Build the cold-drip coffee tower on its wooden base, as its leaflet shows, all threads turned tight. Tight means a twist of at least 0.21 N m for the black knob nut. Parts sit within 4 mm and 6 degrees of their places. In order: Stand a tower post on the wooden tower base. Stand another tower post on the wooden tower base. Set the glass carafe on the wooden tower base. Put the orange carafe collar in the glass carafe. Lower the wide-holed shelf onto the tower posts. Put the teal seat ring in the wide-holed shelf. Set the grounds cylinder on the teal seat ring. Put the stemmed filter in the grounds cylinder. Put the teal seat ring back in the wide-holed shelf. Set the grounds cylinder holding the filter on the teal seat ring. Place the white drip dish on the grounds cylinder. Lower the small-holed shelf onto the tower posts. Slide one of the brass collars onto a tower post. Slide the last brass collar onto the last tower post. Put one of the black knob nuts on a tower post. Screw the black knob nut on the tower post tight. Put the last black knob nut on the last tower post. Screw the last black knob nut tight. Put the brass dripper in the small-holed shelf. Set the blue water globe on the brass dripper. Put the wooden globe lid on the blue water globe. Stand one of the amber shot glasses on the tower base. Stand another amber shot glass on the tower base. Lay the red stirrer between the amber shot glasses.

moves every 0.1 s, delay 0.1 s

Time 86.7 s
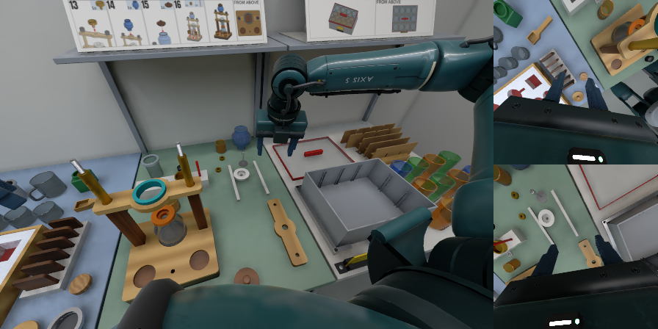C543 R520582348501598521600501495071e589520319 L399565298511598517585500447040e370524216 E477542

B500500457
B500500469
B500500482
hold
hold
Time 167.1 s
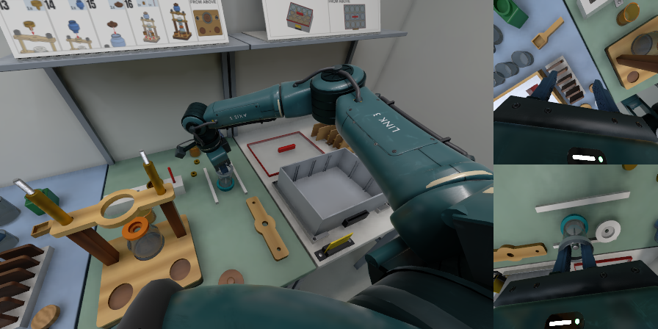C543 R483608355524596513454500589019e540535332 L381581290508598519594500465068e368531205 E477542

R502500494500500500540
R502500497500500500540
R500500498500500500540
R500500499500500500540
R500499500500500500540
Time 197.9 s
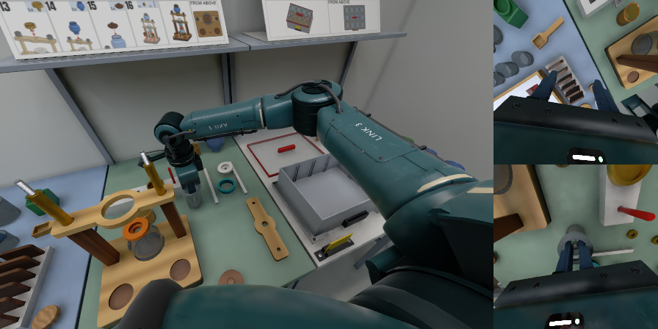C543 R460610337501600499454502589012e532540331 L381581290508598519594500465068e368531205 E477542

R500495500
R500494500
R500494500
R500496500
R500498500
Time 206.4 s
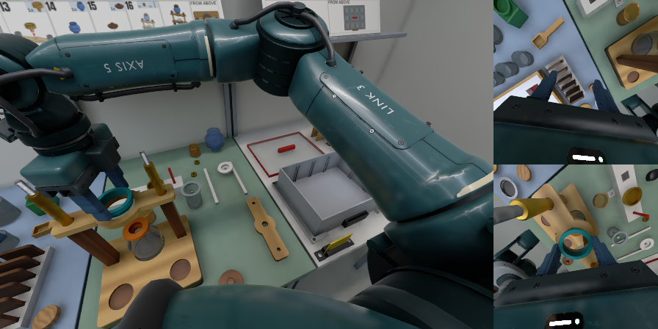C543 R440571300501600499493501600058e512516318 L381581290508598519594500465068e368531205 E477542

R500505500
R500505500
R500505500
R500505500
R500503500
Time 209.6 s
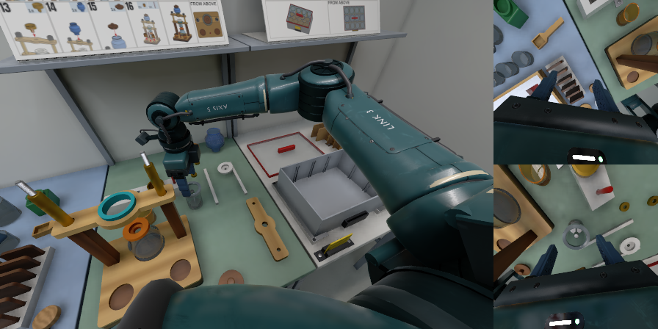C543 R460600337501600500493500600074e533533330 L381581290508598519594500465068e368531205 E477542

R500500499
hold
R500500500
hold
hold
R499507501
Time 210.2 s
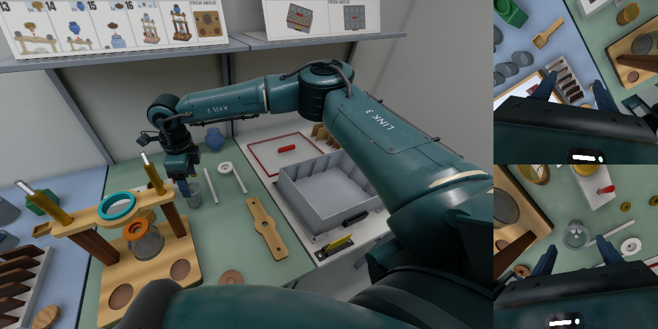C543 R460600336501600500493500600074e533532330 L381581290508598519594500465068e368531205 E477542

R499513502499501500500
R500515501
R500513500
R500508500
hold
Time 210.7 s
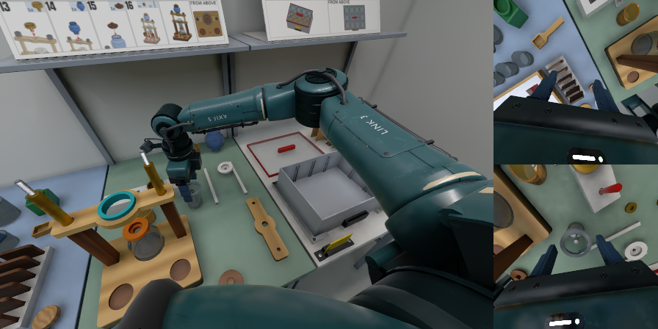C543 R460606337501600499494501600074e532536330 L381581290508598519594500465068e368531205 E477542

hold
R500500500500500500473
hold
hold
hold
hold
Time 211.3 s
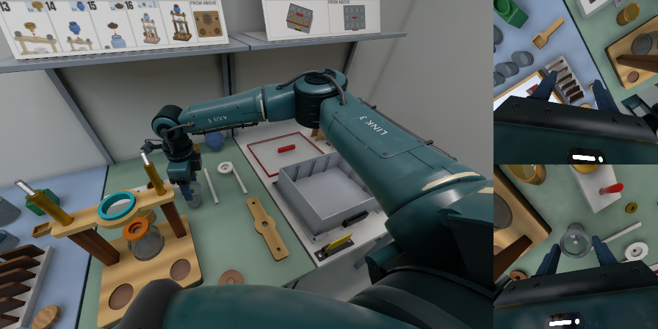C543 R460606337501600499494501600058e532536330 L381581290508598519594500465068e368531205 E477542

hold
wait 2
R500494500
R500487500
R500479500
R500473500
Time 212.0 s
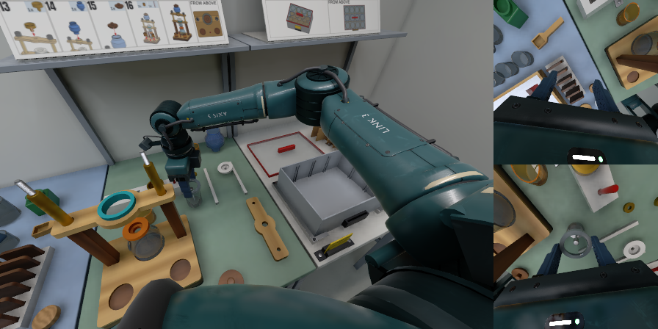C543 R460601337501600499494501600057e533534330 L381581290508598519594500465068e368531205 E477542

R500466500
R500461499
R498455498
R497450497501500500500
R495448495
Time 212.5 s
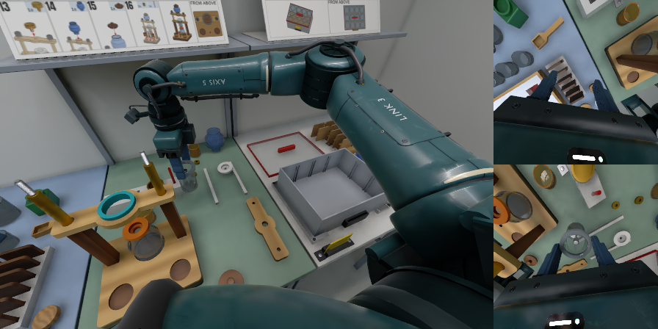C543 R459576336500600500494500600057e533523329 L381581290508598519594500465068e368531205 E477542

R493449492
R490453487
R486457482
R480465476
R477474473
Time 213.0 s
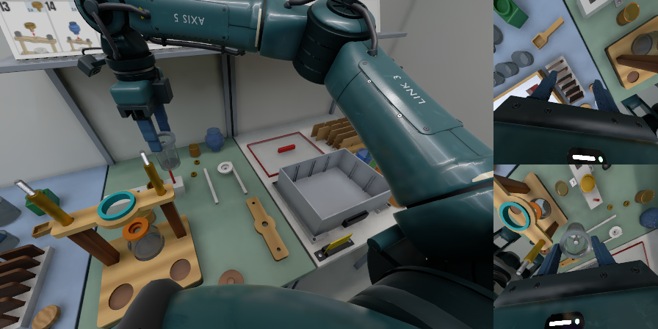C543 R451554326501600500494500600057e526512323 L381581290508598519594500465068e368531205 E477542

R481482476501499500500
R485487480
R489490478500500501500e490490490
R490492472
R490494464
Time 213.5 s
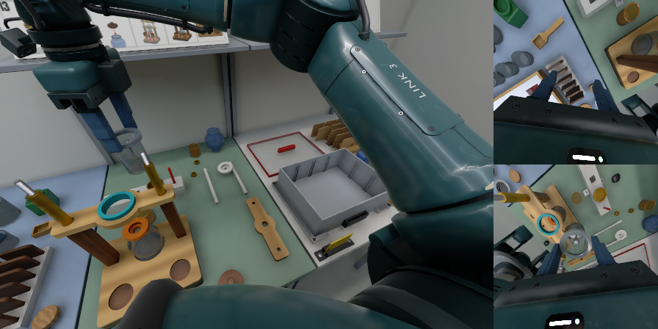C543 R445548315500600500493500600057e518506316 L381581290508598519594500465068e368531205 E477542

R489496460
R491502466
R494507476
R497510488
R499510496
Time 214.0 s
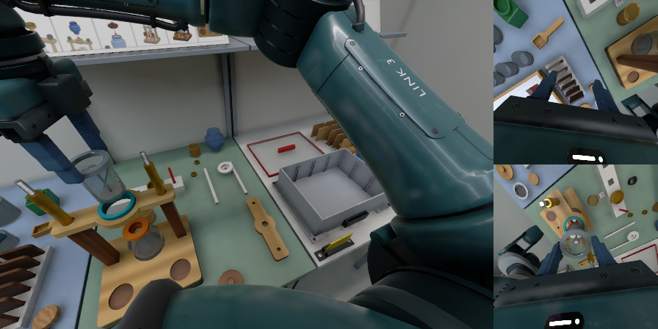C543 R441549300500600501493499600057e513505313 L381581290508598519594500465068e368531205 E477542

R500507500499500500500
hold
hold
R500500500
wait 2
R500501500
R499504500
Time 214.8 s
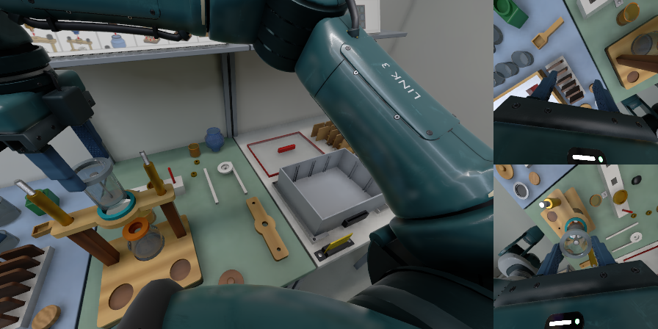C543 R441551300500600500493500600057e513506314 L381581290508598519594500465068e368531205 E477542

R499505500
R500504500
hold
R500502500
R500504500
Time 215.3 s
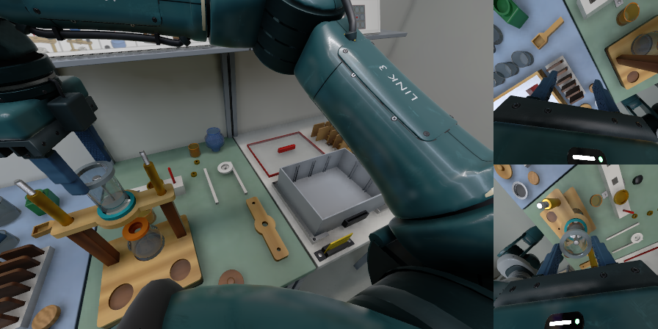C543 R440553300500600500493500600057e513507314 L381581290508598519594500465068e368531205 E477542

R500505500
R500504501
R500502500
hold
R500500500
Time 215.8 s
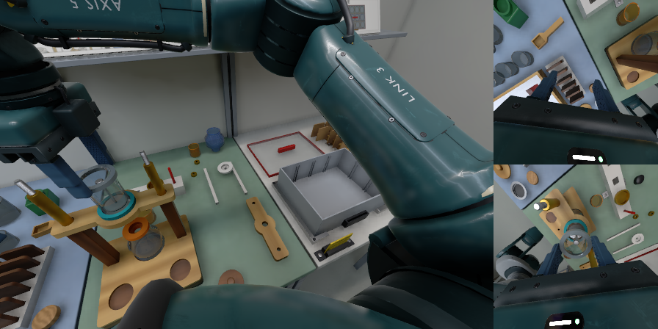C543 R440555300500600500493500600057e513508314 L381581290508598519594500465068e368531205 E477542

hold
R500501500
R500506500
R500513500
R501519500
R501522500
R500522500
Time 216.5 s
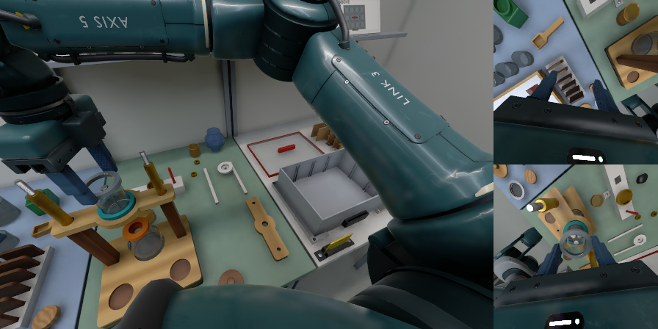C543 R441563300500600500493500600057e513511316 L381581290508598519594500465068e368531205 E477542

R500520499
R500515499
R500511500
R500508500
R500505500
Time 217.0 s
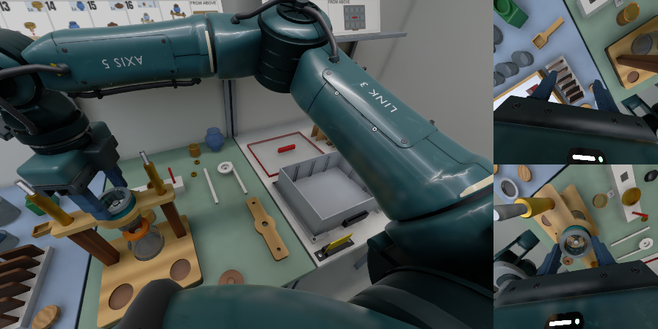C543 R441570300500600500493500600057e513515318 L381581290508598519594500465068e368531205 E477542

R500502500
hold
hold
R500501500500500500511
hold
hold
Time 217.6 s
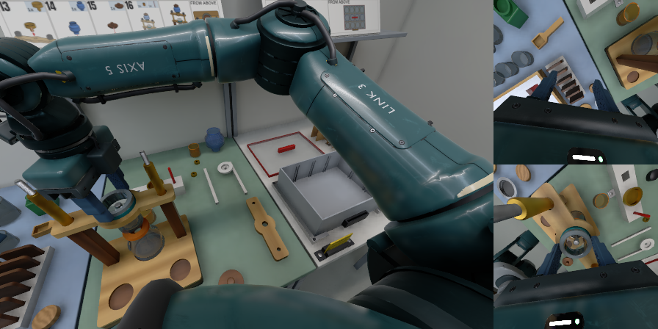C543 R441571300500600500493500600067e513515318 L381581290508598519594500465068e368531205 E477542

hold
R500496500
R500489500
R499482503
R498477508500499499500
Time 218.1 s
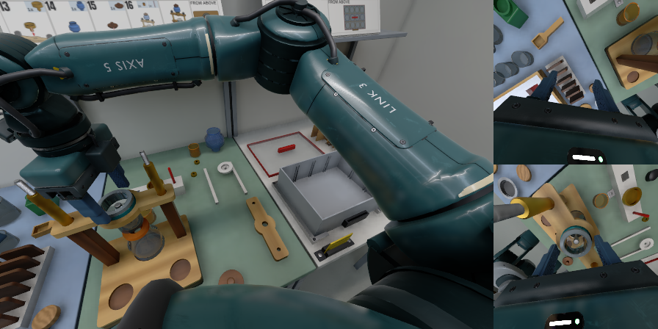C543 R440568300500600500493500600068e513513317 L381581290508598519594500465068e368531205 E477542

R495479519500498499500
R491488534500498500500
R490500546500497500500
R491511551500497500500
R497521550500497500506
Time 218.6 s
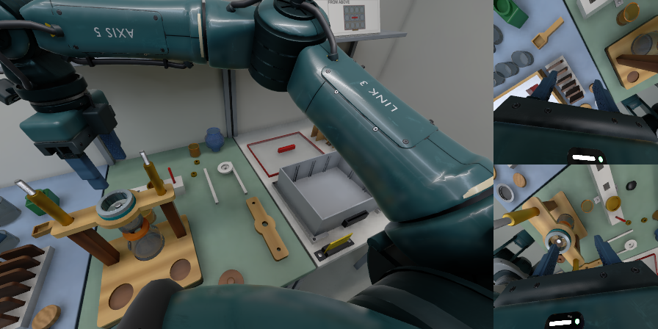C543 R437562316501600499489501599068e510516316 L381581290508598519594500465068e368531205 E477542

R505529546501497500500
R513536540501497500500
R521540533501497500500
R526540529501497500500
R530538529500497501500
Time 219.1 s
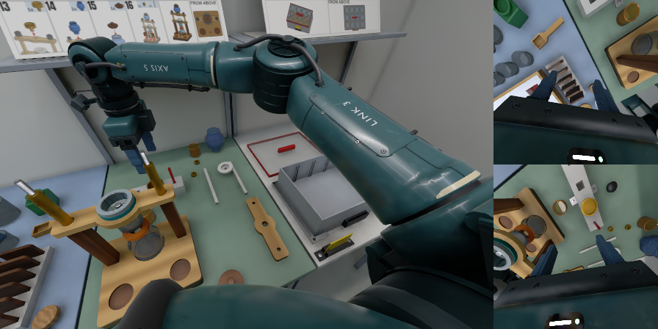C543 R443580338501600500484501599074e517526324 L381581290508598519594500465068e368531205 E477542

R531535530500497501500
R533532533500497500500
R533528534500497500500e525510509
R535526536500497500500e523510508
R535524537500497500500
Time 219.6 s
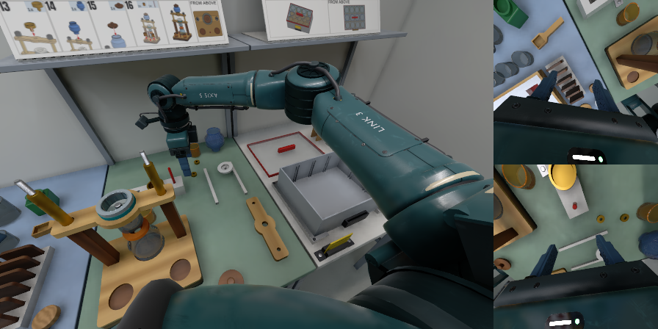C543 R462599357500600499478501597074e531534330 L381581290508598519594500465068e368531205 E477542

R535524537500497499500
R533524535
R530524532501498500500
R524521525501498500500
R515516516500498500500
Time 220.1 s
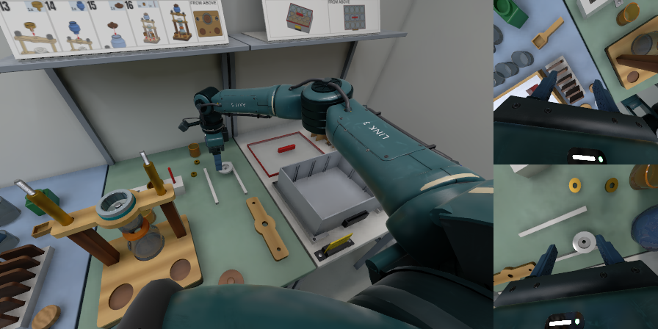C543 R478611373500600499474501596074e538542332 L381581290508598519594500465068e368531205 E477542

R506509508
R502504502
R500501500
hold
hold
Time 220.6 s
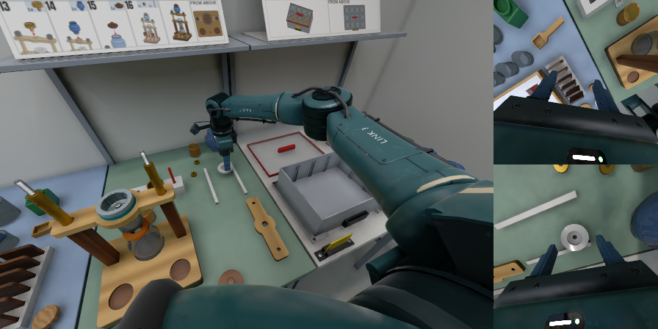C543 R481614376500600499472501596074e538544332 L381581290508598519594500465068e368531205 E477542

hold
R500502499502500497500
R500505499503501494500
R499510499503501492500
R500514499503501492500
R500514499502500495500
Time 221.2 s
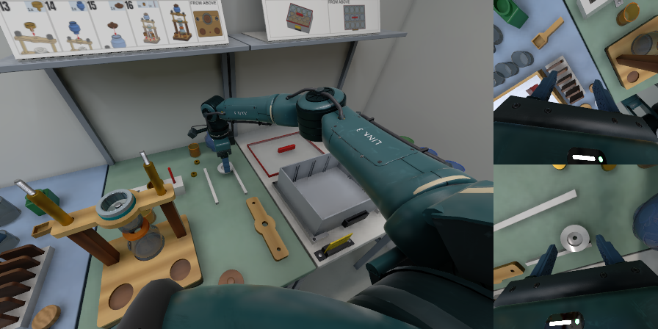C543 R480618376509600503473500596074e533545331 L381581290508598519594500465068e368531205 E477542

R500511499501500498500
R500506500
R500502500
hold
R500500500500500500473
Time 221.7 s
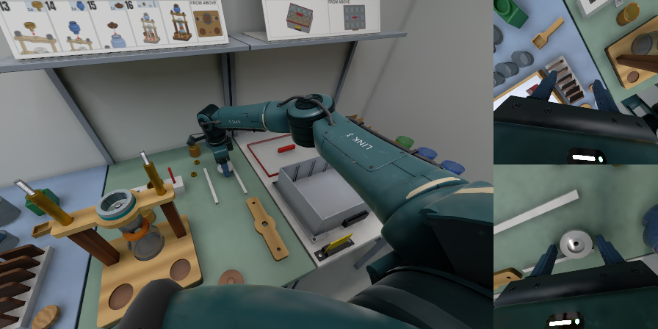C543 R481622375512599504474499596074e532547330 L381581290508598519594500465068e368531205 E477542

hold
hold
hold
hold
hold
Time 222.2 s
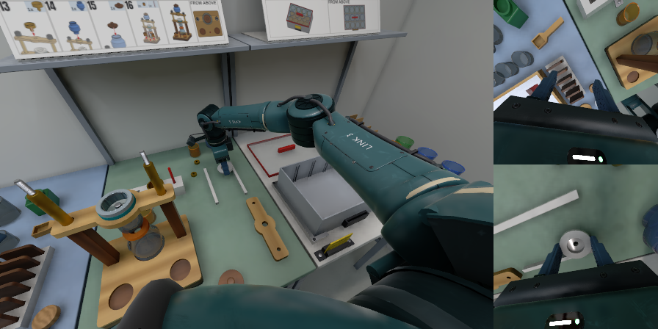C543 R481621375512599504474499596053e532547330 L381581290508598519594500465068e368531205 E477542

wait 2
R500494500500500500490
R501486498
R504475493
R508467485
R512460478
R514457474499500501500
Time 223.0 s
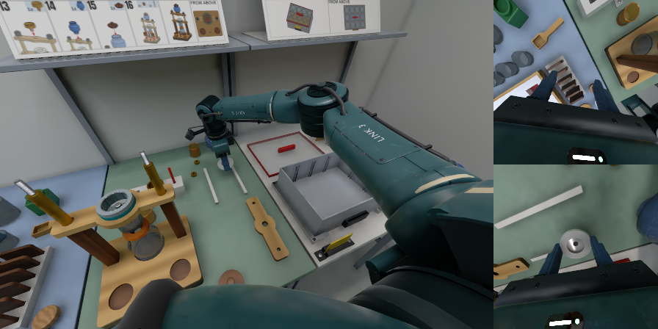C543 R483607369512599505473498596053e541537332 L381581290508598519594500465068e368531205 E477542

R514455472
R513455471
R510454471498501500500
R508453472e517474494
R504452473499500501500e513474493
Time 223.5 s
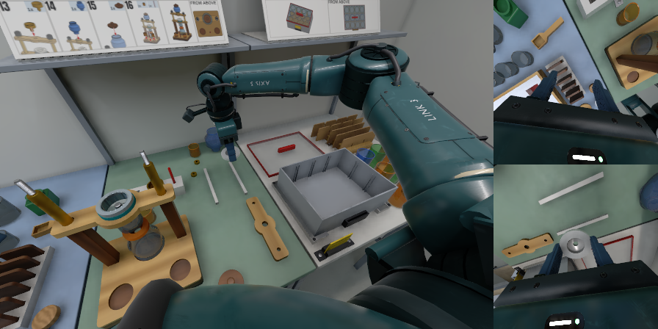C543 R489585356511599504474499596053e555523330 L381581290508598519594500465068e368531205 E477542

R501452473499500501500e508475492
R498452474
R494452474499500501500
R487454472
R481458470499500501500
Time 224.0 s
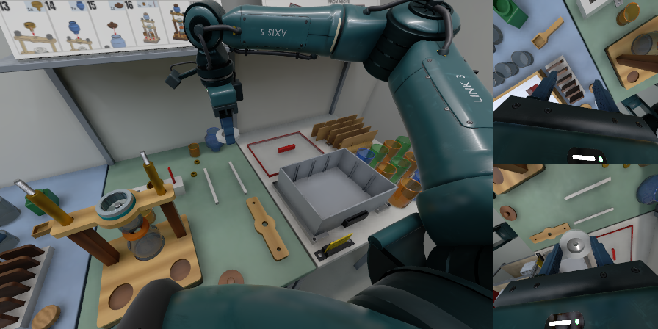C543 R488559342508600503473499596053e556511326 L381581290508598519594500465068e368531205 E477542

R475464468498500501500
R470469467499500501500
R465475467499500501500e468481488
R461480466499500502500
R459485466
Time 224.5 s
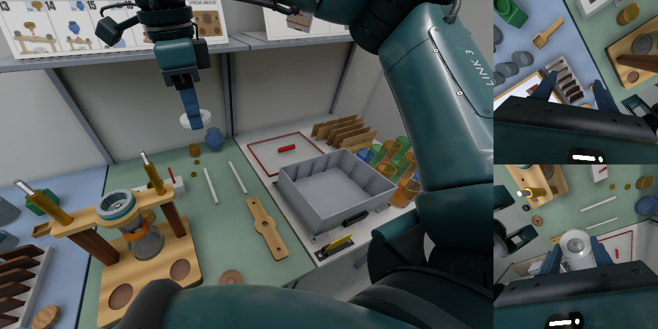C543 R473542324507600502473500596053e540501321 L381581290508598519594500465068e368531205 E477542

R458490467500500502500
R457497467500500502500
R458505467499500502500
R462518470499499503500
R467530475
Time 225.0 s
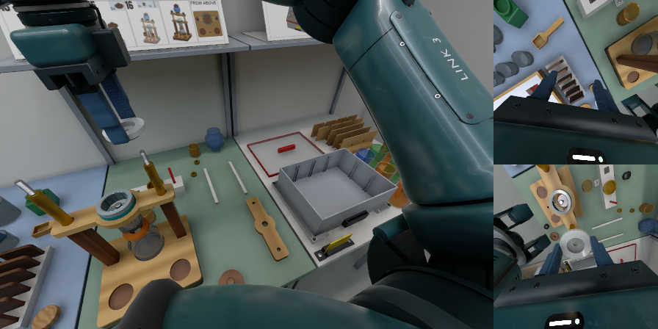C543 R450540306504600501473501596053e519500313 L381581290508598519594500465068e368531205 E477542

R477540483500500502500
R486543489499500502500e490514504
R493537495499500502500
R497528498
R499519499500500501500
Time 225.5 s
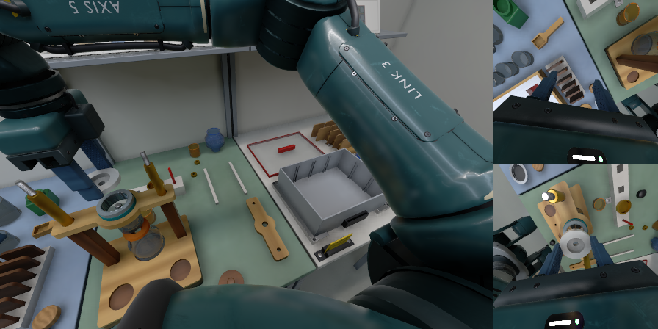C543 R441562300501600500473500596053e513507314 L381581290508598519594500465068e368531205 E477542

R500513500
R501507500
hold
R500501500
hold
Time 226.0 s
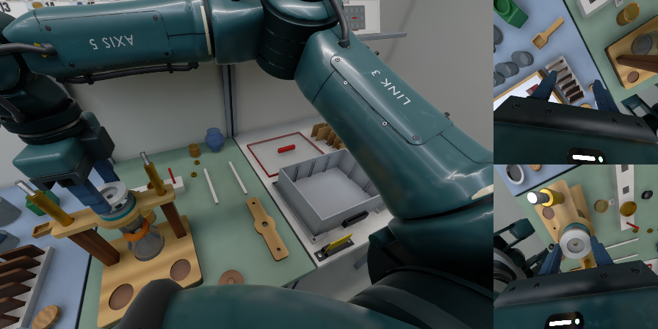C543 R441566299500600500473500596053e513509315 L381581290508598519594500465068e368531205 E477542

hold
hold
R500501500
R500503501
R500504501
R500503500
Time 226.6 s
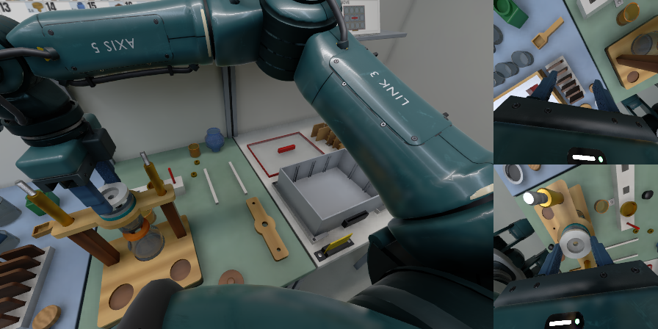C543 R441567300500600500473500596053e513509315 L381581290508598519594500465068e368531205 E477542

R500502500
R500503500
R500504500
R500504500
R500504500
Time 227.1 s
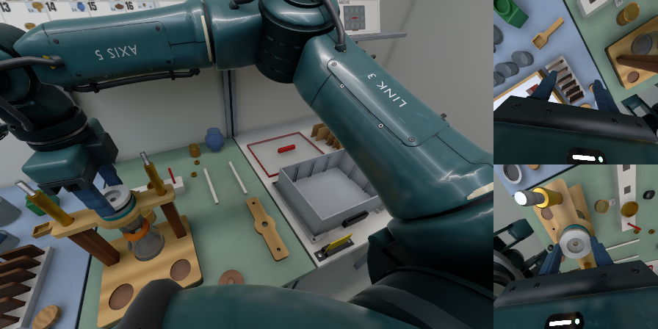C543 R441569300500600500473500596053e513510316 L381581290508598519594500465068e368531205 E477542

R500504500
R500504500
R500502500499500499500
R500502500
R500502500500500500500
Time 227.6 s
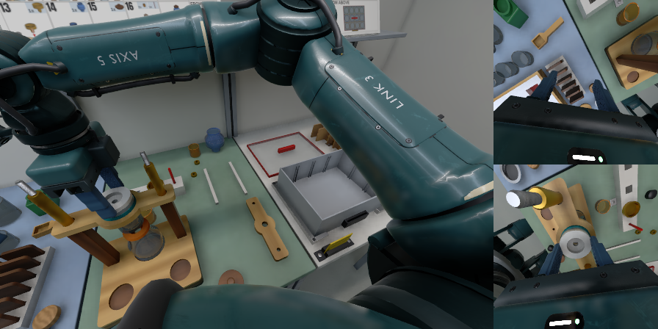C543 R440570300501600499473501596053e513511316 L381581290508598519594500465068e368531205 E477542

R500500500
hold
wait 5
E510499
E536496
E567493
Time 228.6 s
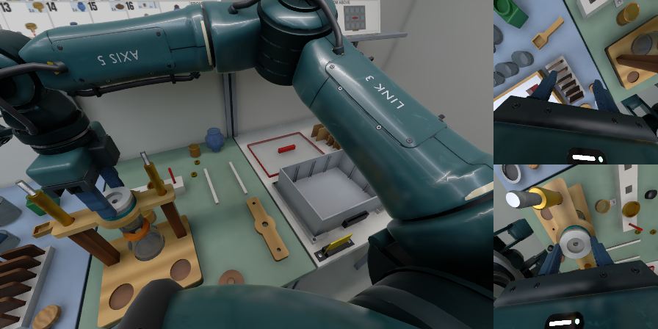C542 R442570301501600499475501597053e514511316 L382581293508598519593500463068e368531208 E478542

E592490
E597489
E581491
E550495
hold
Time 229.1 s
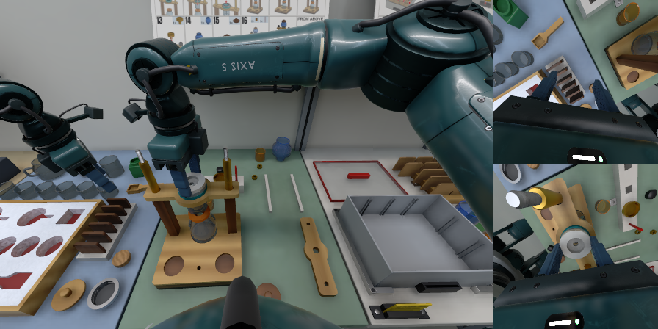C540 R478571318501600499519501598053e550512301 L421582336515598514569500427068e372533265 E503539

hold
hold
hold
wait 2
R500500500500500500515
hold
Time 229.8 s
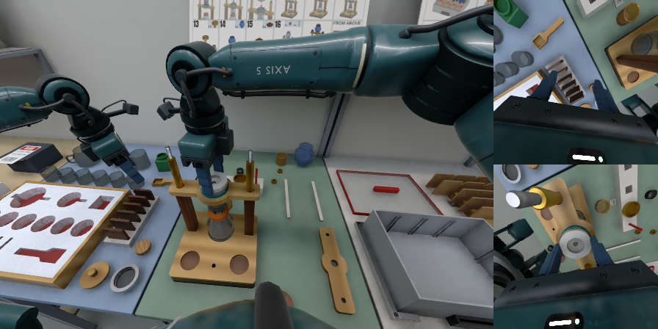C539 R483571319501600499523501597053e554512298 L426583340516598513565500424068e374533272 E506539

hold
hold
R500498500
R500492500
R502485500500499500500
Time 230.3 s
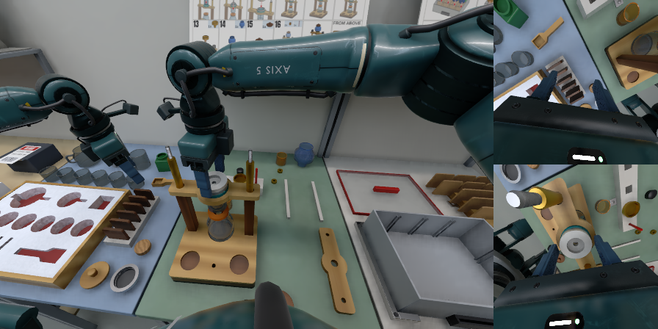C539 R483569319501600499523501597068e554512298 L426583340516598513565500424068e374533272 E506539

R507478499500495500500
R517475498500491500500
R533480497500487500500
R546487496500484500500
R553494495500482500500
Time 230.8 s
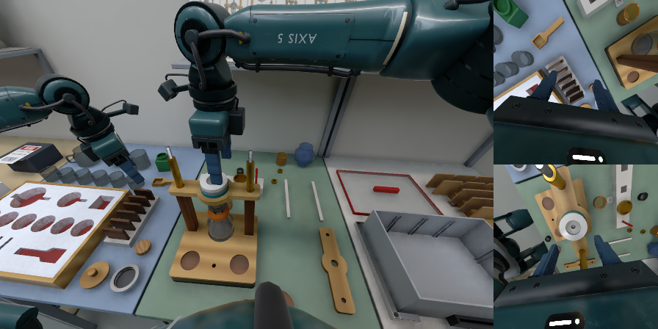C539 R493560318500600500508500600068e567508295 L426583340516598513565500424068e374533272 E506539

R555500494500482500508
R555504493500482499500
R554509491500482499500
R552515489500481500500e549514481
R548522486499482500500
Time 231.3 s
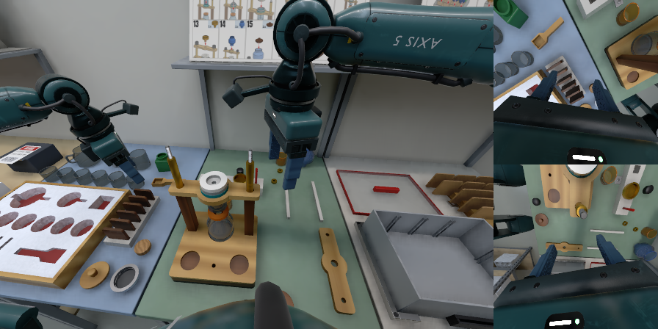C539 R522562314500600501474499597076e595514288 L426583340516598513565499424068e374533272 E506539

R542530484499482499500
R538536482500482499500
R536538481500482500500
R535539482500482500500
R532542484500482499500
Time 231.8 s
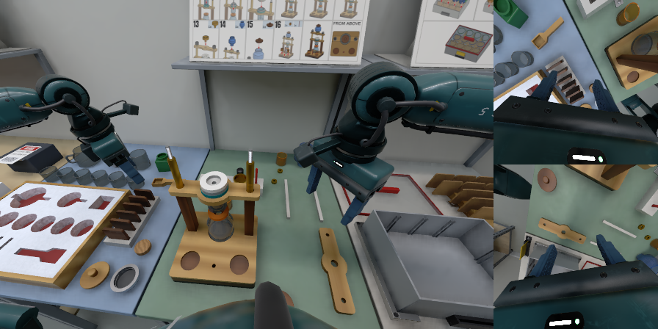C539 R546581304500600501440499580076e615528275 L426583340516598513565500424068e374533272 E506539

R527546487499482499500e522523478
R519550490499481500500e513521485
R512551494500482500500
R507549496500483500500
R504543498500485500500
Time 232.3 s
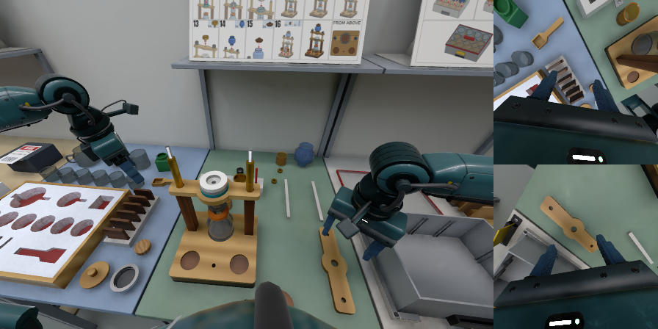C539 R555605299500600500419500559076e622540268 L426582340516598513565500424068e374533272 E506539

R502530499500490500500
R500517499501494500500
R500508500
hold
hold
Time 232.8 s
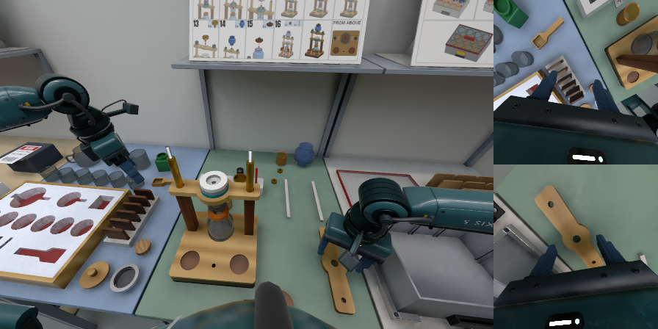C539 R556617299500600500412500547076e622544269 L426582340516598513565500424068e374533272 E506539

R500500500
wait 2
R500504500499501499500
R499508500
R499514501499501499500
R500517501
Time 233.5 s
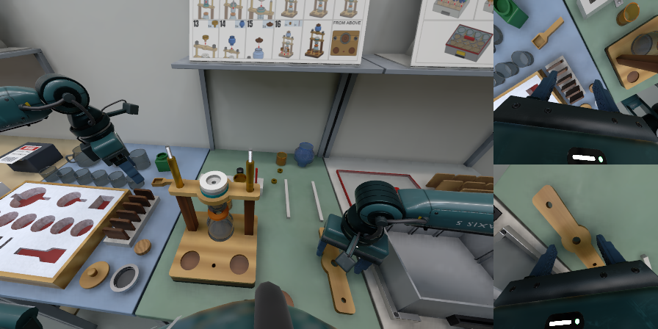C539 R556621299501600499412501548076e621546270 L426582340516598513565500424068e374533272 E506539

R500515500
R500509500
R500504500
hold
R500500500
